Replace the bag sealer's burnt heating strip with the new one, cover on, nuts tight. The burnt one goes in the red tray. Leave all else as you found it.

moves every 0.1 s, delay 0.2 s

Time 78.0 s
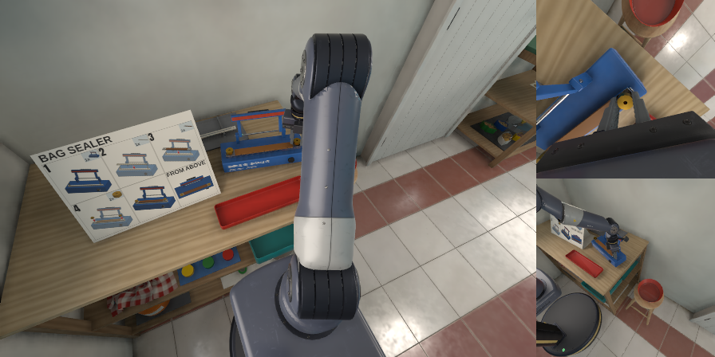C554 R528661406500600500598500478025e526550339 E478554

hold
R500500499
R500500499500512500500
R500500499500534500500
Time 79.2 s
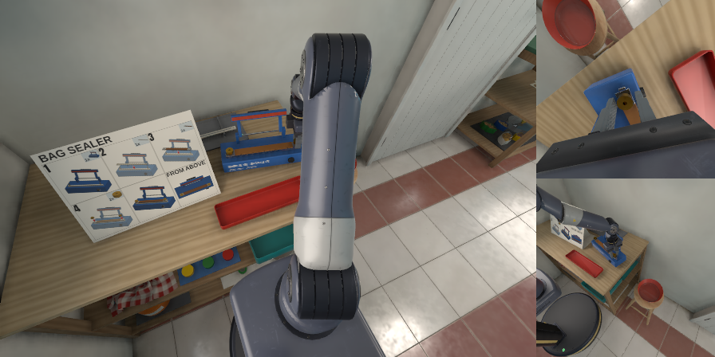C554 R528661406500600500498500400035e526550339 E478554

R500499499500554500500
R500499499500555500500
R501499499500554500500
R500500499500554500500
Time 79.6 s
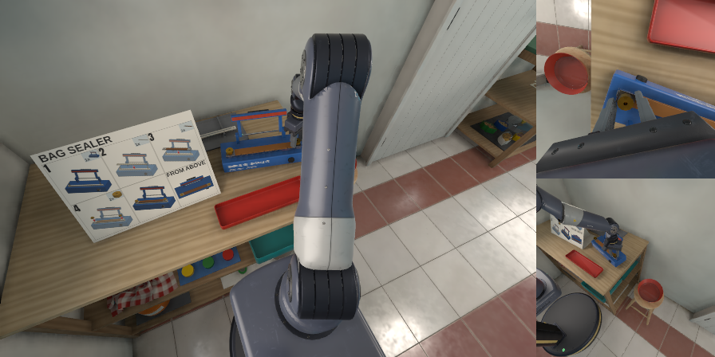C554 R528661406500600500425500433035e526550339 E478554

R500500499501553501500
R500499499501555501500
R501499499500554500500
R500499500500554500500
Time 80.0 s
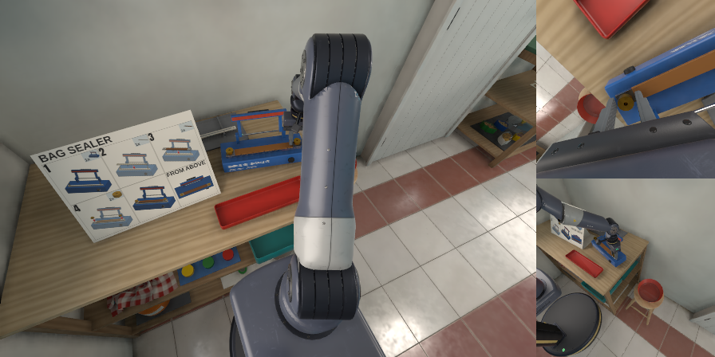C554 R528661406500600500400500509035e526550339 E478554

R500499500500554500500
R500499499500554501500
R500500499501554501500
R500500499501555500500
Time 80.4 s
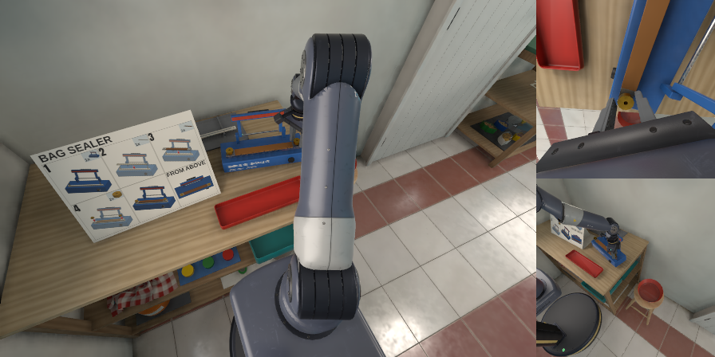C554 R528661406500600500439501579035e526550339 E478554

R500499499500554500500
R501499499500554500500
R501499499500554500500
R500499499500554501500
